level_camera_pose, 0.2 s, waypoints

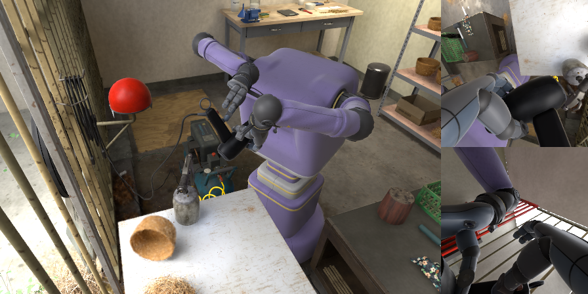R 23 430 701, -50 53 -68, 5 -77 -64, 83, tips 18 -12 104, 26 92 107, 7 92 107. L 66 531 723, -58 44 68, -64 -77 -4, 48, tips 15 -9 105, 26 -73 107, 7 -72 107. Camera 923, 0 62 78, 100 0 0
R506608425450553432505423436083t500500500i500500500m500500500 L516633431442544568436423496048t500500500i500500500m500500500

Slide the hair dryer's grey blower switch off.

R505605427447544427511419443083t500501500 L517632431441544568437422496033t501472494i500522495m500513498
